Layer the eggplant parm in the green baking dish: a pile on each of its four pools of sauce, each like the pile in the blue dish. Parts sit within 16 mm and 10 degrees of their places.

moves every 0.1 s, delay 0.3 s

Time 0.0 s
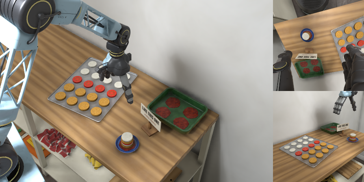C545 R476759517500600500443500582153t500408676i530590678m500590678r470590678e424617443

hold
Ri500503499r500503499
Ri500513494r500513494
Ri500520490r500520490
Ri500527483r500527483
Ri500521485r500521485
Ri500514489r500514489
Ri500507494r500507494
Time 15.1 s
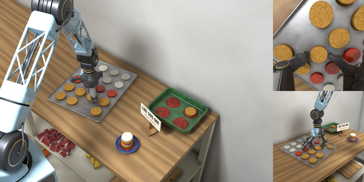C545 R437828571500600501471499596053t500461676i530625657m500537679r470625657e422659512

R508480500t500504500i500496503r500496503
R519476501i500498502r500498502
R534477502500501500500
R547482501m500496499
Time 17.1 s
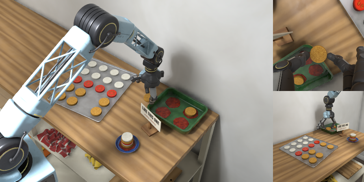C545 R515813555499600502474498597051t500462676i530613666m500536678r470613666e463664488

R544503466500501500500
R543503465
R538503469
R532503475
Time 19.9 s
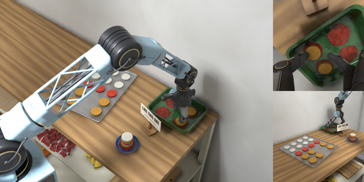C545 R547819534500600502474498597053t500461676i530622659m500537678r470622659e481674476

R450496530500496501500t500502500i500503497m500498500r500503498
R448497526500496501500t500503500i500502498m500496500r500502498e475486518
R447498523500496501500t500500501i500504496m500502501r500502498e473486518
R444499521500495500500
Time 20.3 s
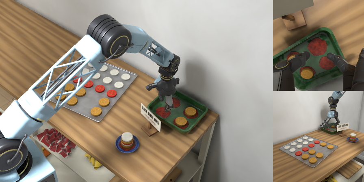C545 R528816549500600501469499595049t500463676i530622659m500534678r470622659e471669484

R444500517500495500500t500499500m500502500r500501499
R444499513500496500500
R443501510500496501500
R442501507500496501500
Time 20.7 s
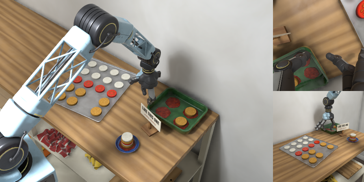C545 R506816558500600501464499593046t500464676i530622660m500533678r470624658e460663491

R442502504500496500500i500503497
R442502501500496500500i500504496
R441504499500496500500i500505496
R448504499500497501500i500503497
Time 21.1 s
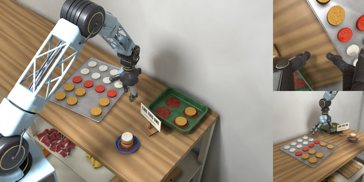C545 R483816562499600501458499591047t500464676i530622660m500534678r470625657e449658496

R458504500500497501500i500503497
R474503501i500501499
hold
hold
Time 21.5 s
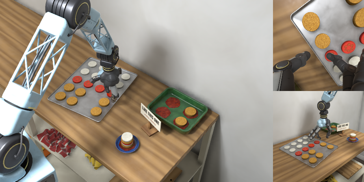C545 R460817562500600502453498588047t500464676i530624658m500534678r470625657e437653499

hold
R500511500
R500522500t500501500m500498500
R500523499t500505500m500495500
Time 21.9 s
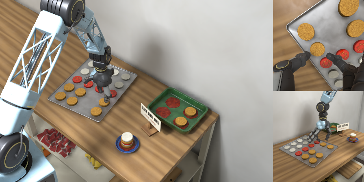C545 R453818562499600502452498588047t500464676i530625657m500534678r470625657e434652501

R501514499
R500505499t500505500m500495500
Rt500505500m500495500
R500502500m500495500
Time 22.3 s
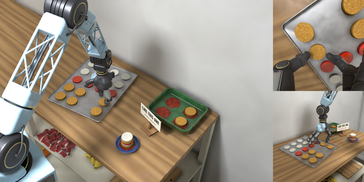C545 R453825562499600501452498588045t500465676i530625657m500532678r470625657e436656504

Rt500505500m500500499
Rt500502500i500498501m500496499r500499501
Rt500502499i500493506m500493498r500493506
R499500500i500493506
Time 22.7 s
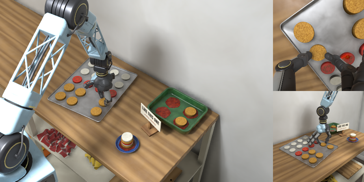C545 R454826562499600502452498588036t500469676i530625657m500528678r470625657e436657504

R499493499i500492506r500492506
R501485499i500492506r500492506
R511476499i500492506r500492506
R523473500i500492505r500492505
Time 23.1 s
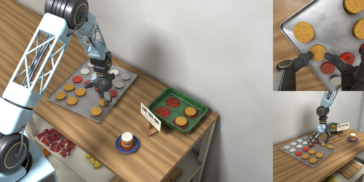C545 R453826562499600501452498588033t500471675i530620661m500527678r470620661e436657504

R538475500i500492505r500493505
R548482499i500494504r500494504
R554487500i500495503r500495503
R556492500r500498501
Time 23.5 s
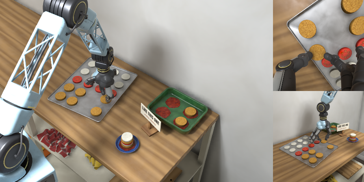C545 R458818562499600502452498588032t500470675i530610668m500526678r470610668e437652499

R556494499r500499500
R556496499r500499500
R555497499
R555499499
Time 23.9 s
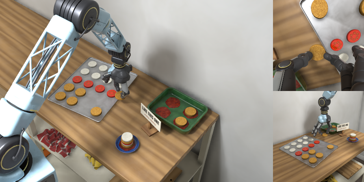C545 R478812562499600502452498588032t500470675i530603672m500525677r470604672e447654494

R556499500e522520497
R556500500500500499500e521522498
R555501500
R555502499
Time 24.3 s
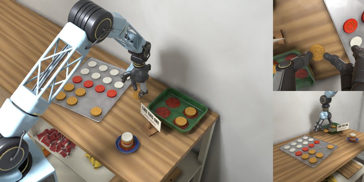C545 R501810562499600501452498588031t500471675i530602673m500525677r470603672e459661490

R556503499
R554504499
R546505500
R535504500
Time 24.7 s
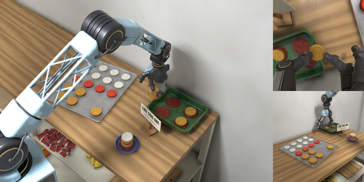C545 R524811563499600501452499588031t500471675i530602673m500525677r470603672e468671489

R519503500
R507501500
hold
hold
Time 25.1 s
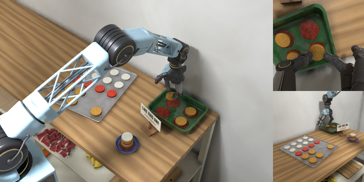C545 R543812563499600501452498588031t500471675i530602673m500524677r470603672e477684488

R499515500
R499529501
R499531501
R500518501
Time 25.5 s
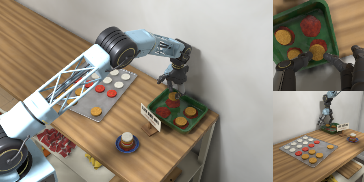C545 R544813563499600501452499588031t500471675i530602673m500524677r470603672e477685488

R500506500t500500499i500506496m500500499r500506497
R500503500t500496500i500515490m500506500r500514491
R500502500t500493501i500516489m500509501r500516489
Ri500514490m500509501r500515488
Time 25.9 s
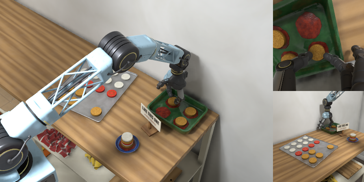C545 R544823563499600501452499588031t500471675i530602673m500524677r470603672e479691490

Ri500509493m500505501r500510492
R500500500i500506495
R500499500
R500492500
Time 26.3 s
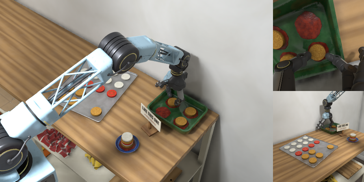C545 R544824563499600501452499588045t500465676i530620661m500533678r470621660e479692490

R499484500
R492481501
R482484502
R466489504
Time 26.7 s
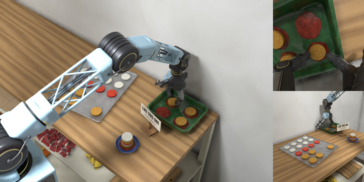C545 R544823563499600501452499588047t500464676i530624657m500534678r470625657e479691490

R453493504
R445495503
R444497501
R443498499
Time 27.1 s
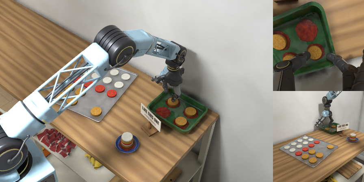C545 R537816564500600502452498588047t500464676i530624657m500534678r470625657e475683490

R443499497
R444499495
R444499493
R445500490
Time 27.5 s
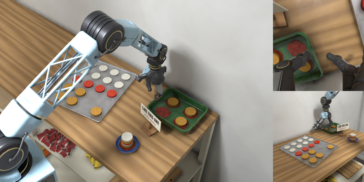C545 R515815564500600502452499588047t500464676i530624657m500534678r470625657e465670492

R445500489
R445501487
R445501485
R446502483
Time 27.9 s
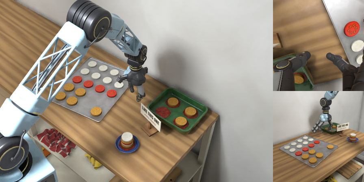C545 R492815561500600502452499588047t500464676i530624657m500534678r470625657e454659493

R446502482
R447503481
R449504480e472487505
R456504483e475490505
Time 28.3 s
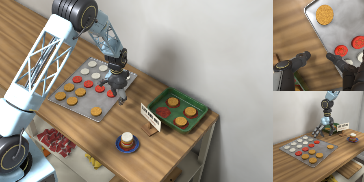C545 R470816555500600502452499588047t500464676i530624657m500534678r470625657e444651494

R466504487e481494505
R481503494
R493501498
hold
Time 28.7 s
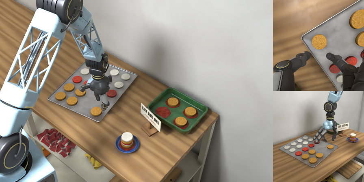C545 R449817547500600502452499588047t500464676i530624657m500534678r470625657e432645495

hold
R500512500
R500523500t500502500m500498500
R500524500t500505500m500495500
